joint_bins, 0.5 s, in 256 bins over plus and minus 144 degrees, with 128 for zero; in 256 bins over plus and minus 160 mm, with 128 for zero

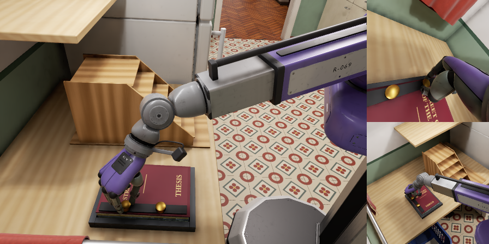R joints -41 78 126 22 -47 -39, 527 497 56, 0 0 -100, 37 93 0, 2, tips 15 30 122, 17 62 122, 7 32 70, -8 29 64, -17 31 56. Torso joints 699. Base. Camera 288 774 576, 29 -73 -62, -92 -40 4

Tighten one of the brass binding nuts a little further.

128 128 128 128 128 128 27 119 100 138 125 153 135 128 128 129 128 128 130 128 128 128 128 128 128 128
